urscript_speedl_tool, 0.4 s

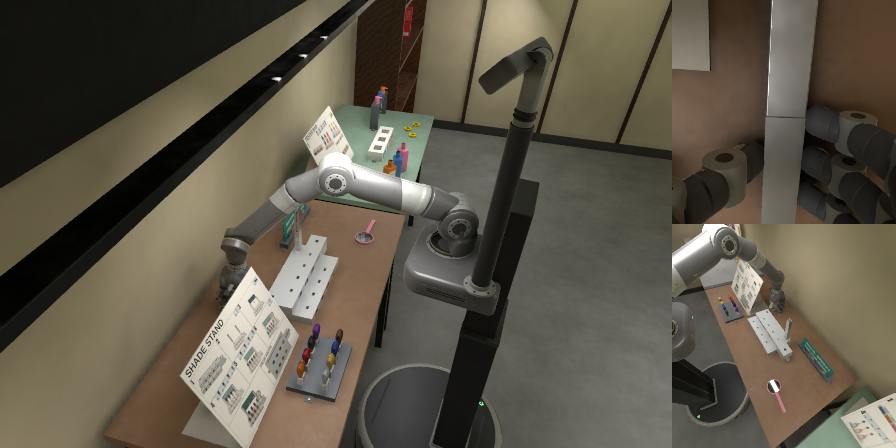R -309 1225 1229, -8 100 2, -97 -8 24, 23, tips 0 -25 176, 30 22 178, 0 21 178, -30 21 178. Base. Camera 2100, 2 58 81, 100 -3 0

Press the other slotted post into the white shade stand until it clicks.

speedl(in_tool([-0.001, 0.001, 0.001, 0.01, 0.00, 0.00]), a=5)
rq_move(247)
set_thumb([0.000, 0.083, -0.051])
set_index([0.000, -0.038, -0.020])
set_middle([0.000, -0.036, -0.020])
set_ring([0.000, -0.039, -0.019])
set_base([0.000, 0.000, 0.000])
